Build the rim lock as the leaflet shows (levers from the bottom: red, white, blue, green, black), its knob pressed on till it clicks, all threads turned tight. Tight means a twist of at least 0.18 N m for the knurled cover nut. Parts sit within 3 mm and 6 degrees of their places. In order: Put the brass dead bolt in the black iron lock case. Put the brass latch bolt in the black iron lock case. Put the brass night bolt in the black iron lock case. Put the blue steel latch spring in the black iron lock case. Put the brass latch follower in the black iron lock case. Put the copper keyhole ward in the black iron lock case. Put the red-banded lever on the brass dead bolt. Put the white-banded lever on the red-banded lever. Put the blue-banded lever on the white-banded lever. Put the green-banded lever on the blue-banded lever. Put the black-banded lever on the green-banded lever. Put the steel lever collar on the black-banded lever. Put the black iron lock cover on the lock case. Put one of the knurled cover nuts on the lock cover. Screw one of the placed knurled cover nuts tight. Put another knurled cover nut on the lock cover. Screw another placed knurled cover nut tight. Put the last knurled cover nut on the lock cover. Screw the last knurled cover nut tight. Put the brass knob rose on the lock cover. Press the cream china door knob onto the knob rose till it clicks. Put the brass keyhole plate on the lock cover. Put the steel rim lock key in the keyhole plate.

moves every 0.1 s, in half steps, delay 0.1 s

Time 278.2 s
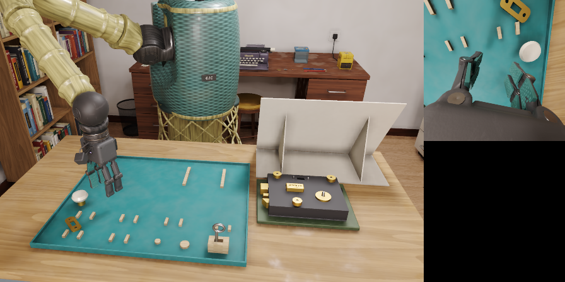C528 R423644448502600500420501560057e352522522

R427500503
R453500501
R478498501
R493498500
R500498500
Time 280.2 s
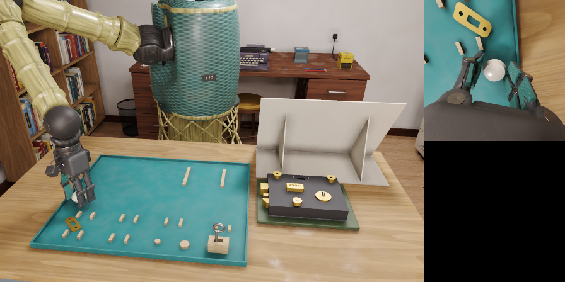C528 R405653448501600500420501560043e343529527

hold
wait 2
R508482501500502500500
R522468499
R554468499498502501500
R586478498501504502500
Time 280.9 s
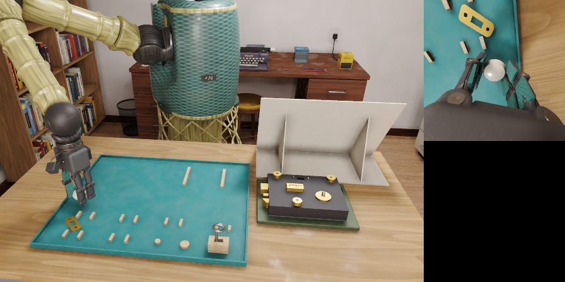C528 R407650448501600500420501560043e343528527

R604486495501504502500
R608488494500504500500
R606488495499504498500
R608488494499504498500
R611490494499506498500
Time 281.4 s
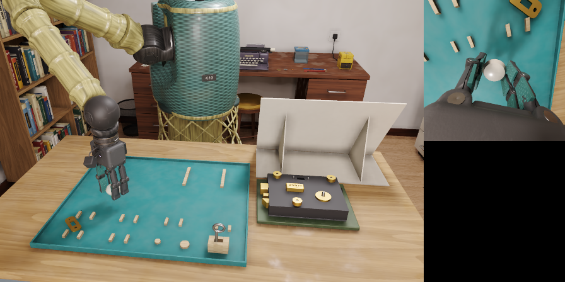C528 R434646447499600500423500563043e363518514

R610488493499506498500
R608486494500504497500
R606488495500504497500
R608488494499504498500
R608488494500504500500
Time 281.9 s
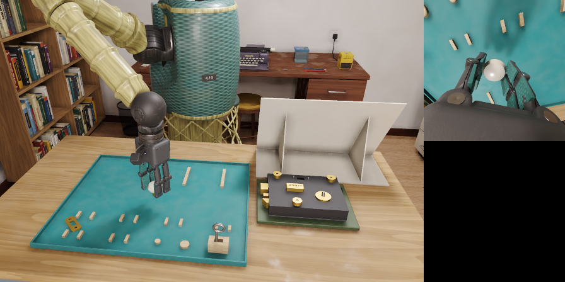C528 R464643445500600500426500567043e386514502

R608488494500504500500
R608490494499504498500
R608488494499504498500
R609488495499504498500
R608488494499506498500
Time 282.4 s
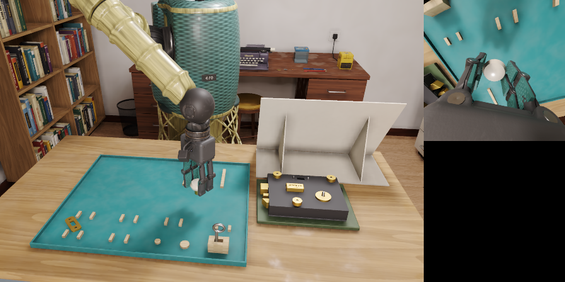C528 R495640444500600500428500570043e411512493

R608488494
R608488494500504500500
R605490493500504500500
R606490495499504498500
R606490495499506498500
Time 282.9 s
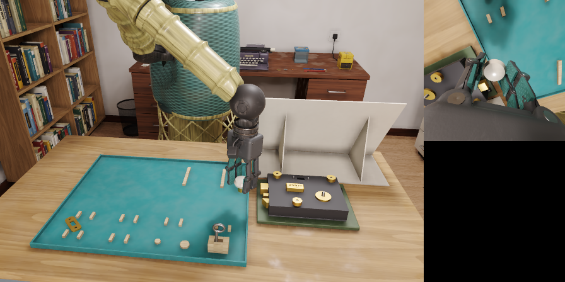C528 R525637442499600500431499573043e436514489

R606492495
R611492494499504498500
R608494494499504498500
R606494495499504498500
R604496495499504498500
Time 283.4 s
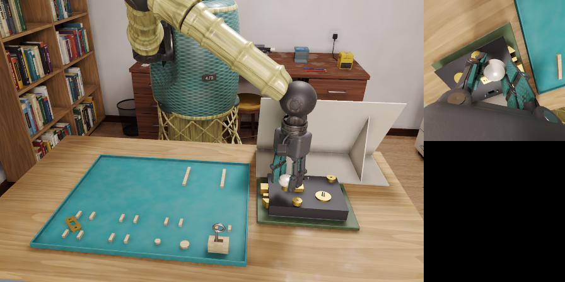C528 R555635441500600501435499576043e460521488

R596498495497504500500
R572500496497504500500
R546500498499504498500
R520498500
R504498499
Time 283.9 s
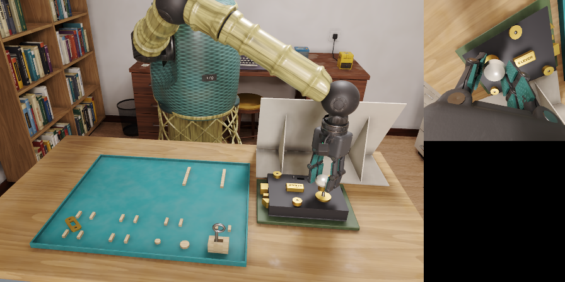C528 R577635440500600500438500578043e479529489

hold
hold
R501510502
R501520502e510506500
R500524500
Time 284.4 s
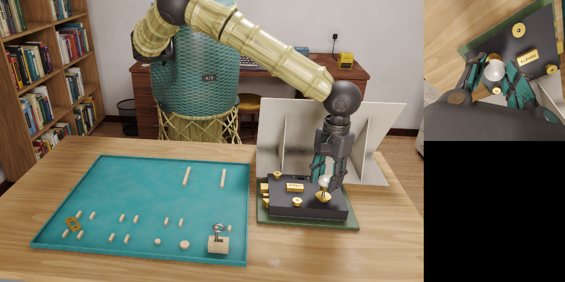C528 R578636440500600500438500578043e479530489

R500520500
R500512500
hold
hold
hold
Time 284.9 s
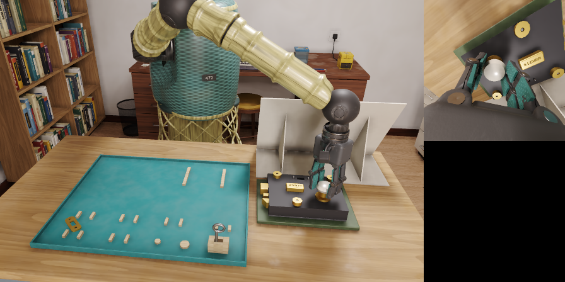C528 R578640440500600500438500578043e481531489

R500508500
R500514500
R500520500
R500524500
R500526500
R500522500
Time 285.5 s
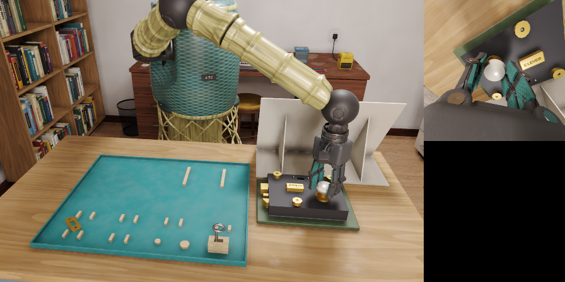C528 R578640440501600500438500578043e481532488

R500514500
R500504500
R500498500
R500492500
hold
hold
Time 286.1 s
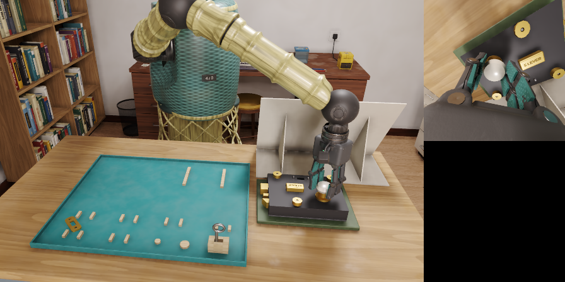C528 R578640440501600500438500578043e480531489

R502496499
R502498499
hold
hold
R500500500500500500511
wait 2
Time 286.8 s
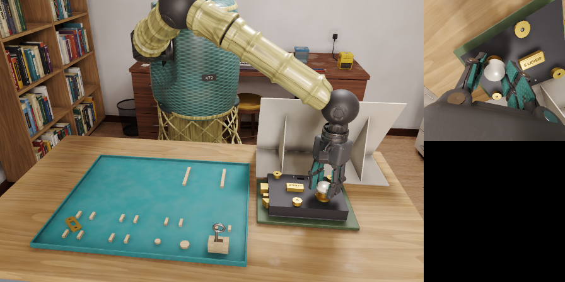C528 R578640440501600500438501579049e480531489

hold
hold
hold
R501478502
R497458500
R474452499500494500500
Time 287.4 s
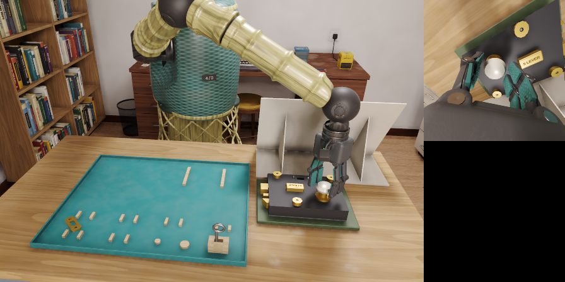C528 R578637440501600500438500578054e480531489

R448462497501486502475
R420482493501480502500
R404502492500476500500
R398512494502474499500
R398514494503474500500
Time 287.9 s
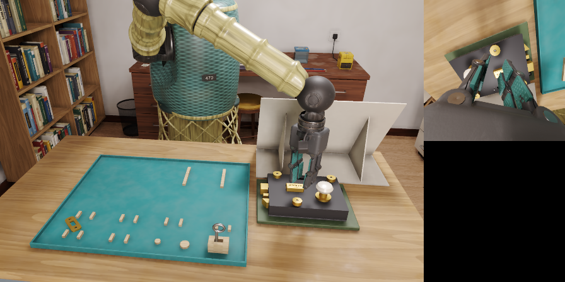C528 R559632438500600500426501567029e464523487

R396512491501474502500e412488493
R396512491501474502500
R395512494500474500500
R396514495500474500500
R397512493501474502500
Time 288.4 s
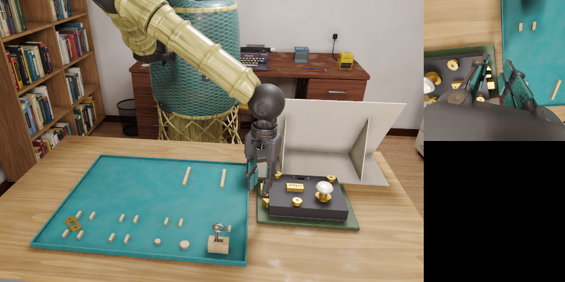C528 R530636436501600500411501546029e438521485

R398512491501474502500
R397512493501474502500
R398512494501474502500
R397512493501474502500
R397512493500474500500
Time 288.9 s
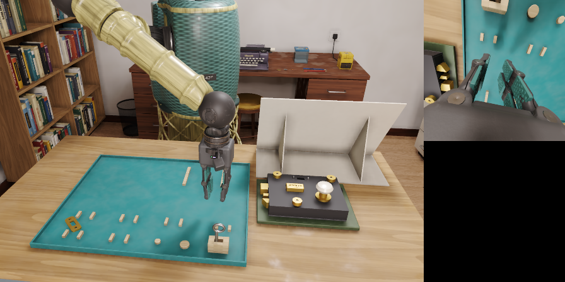C528 R501639434500600500402500522029e413523487

R398512494500474500500
R397512493501474502500
R397512493501474502500
R397512493501474502500
R400512493500474500500
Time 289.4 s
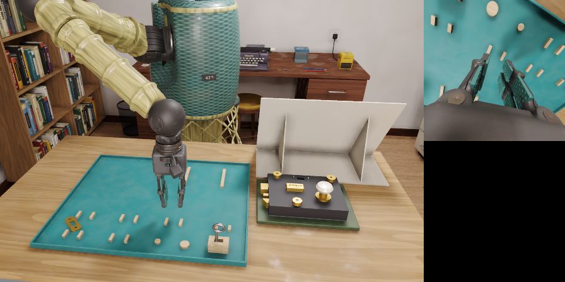C528 R472643431500600500400500496029e388528492

R398512494500474500500
R397512493501474502500
R397512493501474502500
R398512491498474501500
R400512493498474501500
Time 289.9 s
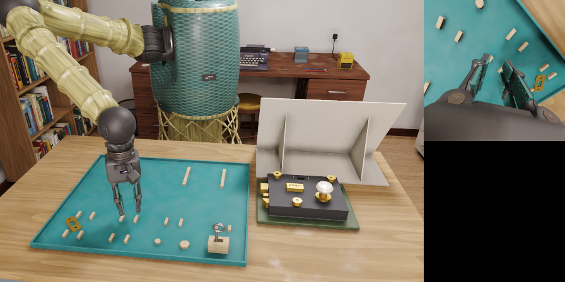C528 R443646429501600500404501471029e366535501

R398512494501474502500
R398512494501474502500
R405512494500474500500
R412510493500474500500
R434508495501474502500
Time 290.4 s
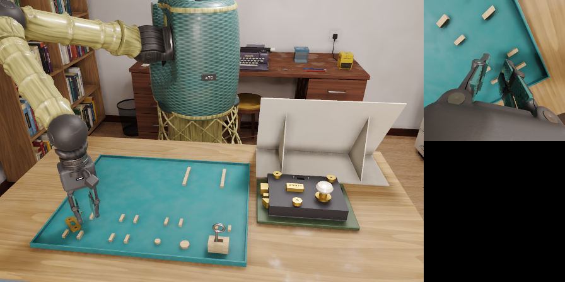C528 R415650426501600500415501448029e348543513

R456504498500476503500
R480502500498486501500
R496500501
hold
hold
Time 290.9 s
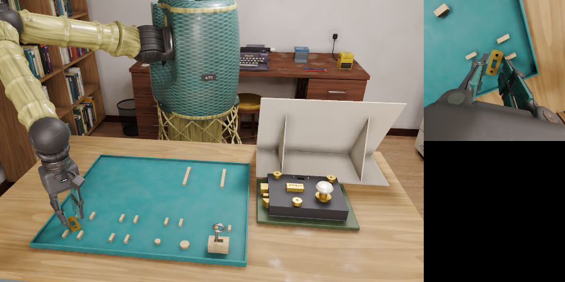C528 R406651426501600500423500436029e343546517

hold
hold
R503498500
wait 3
R501498502500500500472
R501502502
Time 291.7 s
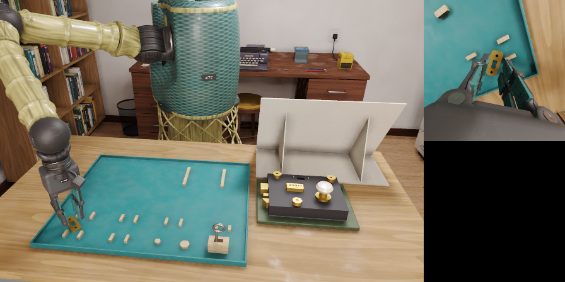C528 R407651426500600500423500436029e343546517

R501518502
R501534502
R501530502
R501516502
hold
